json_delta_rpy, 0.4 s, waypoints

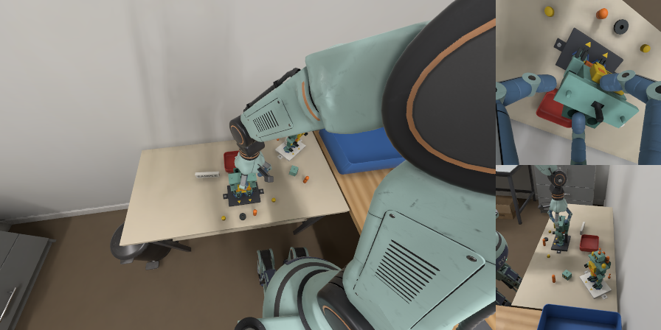R 329 180 164, 1 -1 -100, -9 100 -1, 57, tips 0 -36 138, 32 18 138, -32 19 138. Base. Camera 42 205 705, 53 -3 -85, -6 -100 0

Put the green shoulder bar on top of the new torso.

{"arm": {"position": {"x": 0.0, "y": 0.4, "z": 1.2}, "rotation": {"roll": -0.5, "pitch": 0.0, "yaw": 0.0}, "grip": 0.42, "thumb": {"thumb_x": 0.0, "thumb_y": -0.8, "thumb_z": 0.4}, "index": {"index_x": 1.0, "index_y": 3.0, "index_z": 1.1}, "middle": {"middle_x": -0.8, "middle_y": 0.9, "middle_z": 0.4}}}
